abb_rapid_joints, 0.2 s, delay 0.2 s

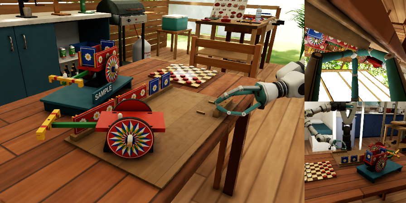R joints 43 72 -89 105 -126 -26 98, 494 -153 54, 68 69 -23, -70 71 8, 12, tips 0 -13 199, 10 6 199, -11 5 199. Torso joints 337. Base. Camera 186 616 410, 57 -72 -41, -78 -63 2
MoveAbsJ [43.4,72.3,-88.9,104.6,-125.6,-25.9,97.9], vmax, fine, tool0;
g_MoveTo 11.8;
Set_thumb [0.0,-13.2,198.9];
Set_index [10.1,5.8,198.6];
Set_middle [-10.8,5.2,198.5];
Set_torso [336.7];
Set_base [0.0,0.0,0.0];

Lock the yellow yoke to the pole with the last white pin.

g_MoveTo 12.6;
Set_thumb [0.0,-14.3,198.9];
Set_index [11.3,5.9,198.7];
Set_middle [-11.8,5.4,198.6];
Set_base [-0.1,0.1,0.0];
